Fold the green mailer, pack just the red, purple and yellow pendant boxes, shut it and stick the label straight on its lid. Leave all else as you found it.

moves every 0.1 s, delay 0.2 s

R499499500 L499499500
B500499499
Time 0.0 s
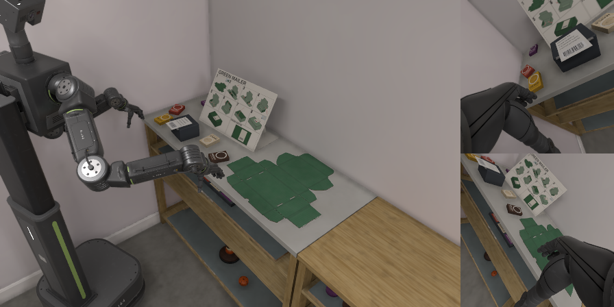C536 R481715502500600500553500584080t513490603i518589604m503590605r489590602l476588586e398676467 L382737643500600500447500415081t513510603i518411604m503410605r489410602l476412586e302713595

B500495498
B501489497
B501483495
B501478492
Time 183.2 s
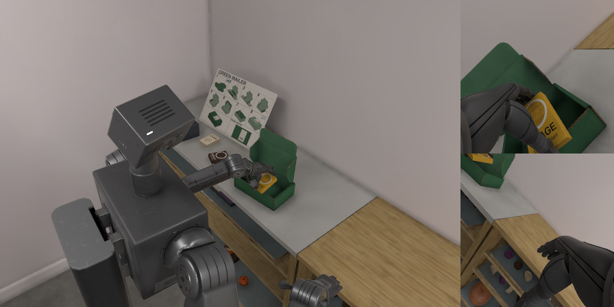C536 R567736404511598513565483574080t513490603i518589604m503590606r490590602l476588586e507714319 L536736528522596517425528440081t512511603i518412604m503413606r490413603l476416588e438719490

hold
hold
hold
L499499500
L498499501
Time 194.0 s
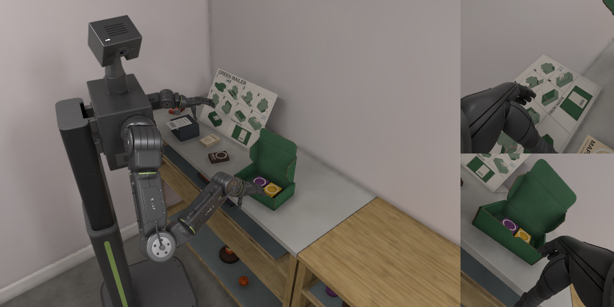C536 R519736503513598511576483563080t513490603i518589604m503590606r490590602l476588586e447714429 L470720637550585517419552472081t512515601i518408602m503407603r490407601l476408583e356705615

L489503515498495502500t500505497i500494497r500494496
L481506529496490504500i500495497
L474508539495486505500m500498499
L469509547494483506500
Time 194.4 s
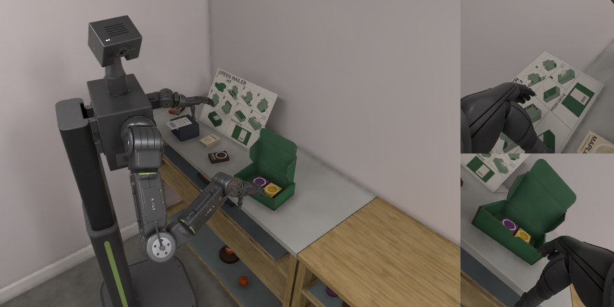C536 R520736503513598511576483563080t513490603i518589604m503590606r490590602l476588586e447714429 L468721640548586517420551469081t512518599i518403600m503403600r490402598l476405580e355704615

L467510549494482507500
L466510551494482507500
L466511551494482508500
L466511552494482508500
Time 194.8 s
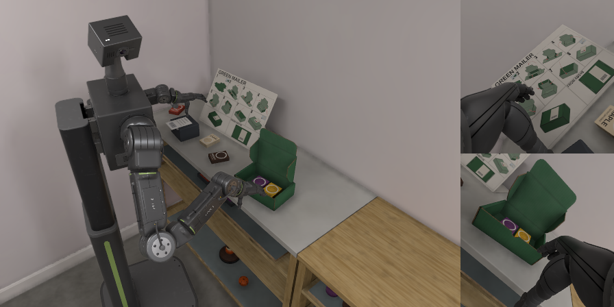C536 R519736503513598511576483563080t513490603i518589604m503590606r490590602l476588586e447714429 L457725657537591519424542450081t512519598i518402599m503402600r490401597l476404580e352702615

L466511552494482508500
L467510552494481507500
L467510552494481507500e507491514
L466510552494481507500
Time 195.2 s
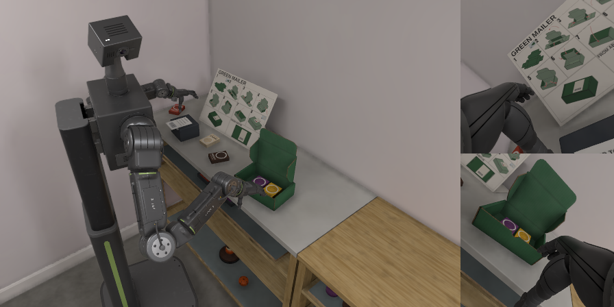C536 R519736503513598511576483563080t513490603i518589604m503590606r490590602l476588586e447714429 L445729676525595518434530431081t512519598i518402599m503402600r490401597l476404580e352700617

L466510551494482508500
L467510550494482508500
L469509548494483507500
L474507539496486506500
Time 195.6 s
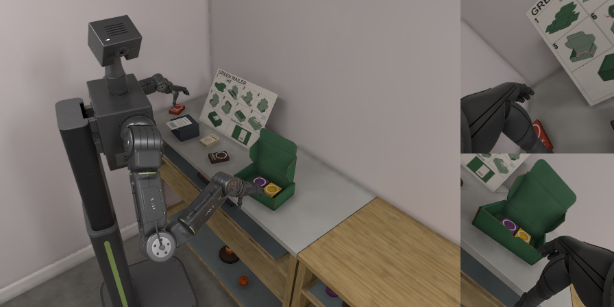C536 R519736503513598511576483563080t513490603i518589604m503590606r490590602l476588586e447714429 L433733694513598514449519416081t512519598i518402599m503402600r490401597l476404580e354696623

L481505528497490504500
L489502515499494503500
L495500506
hold
